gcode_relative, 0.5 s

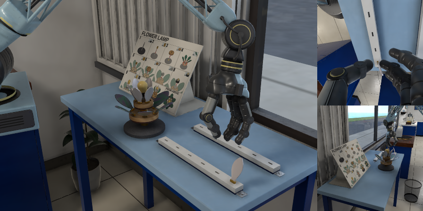R 639 -368 140, -26 -14 -96, 97 -3 -26, 14, tips 0 -5 170, 30 51 178, 0 33 178, -30 51 178. Base. Camera 133 -1178 640, 34 85 -40, 92 -38 -3

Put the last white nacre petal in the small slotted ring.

G91 G1 X18.4 Y-65.9 Z-35.4 A0.0 B-0.8 C14.4 S14.9
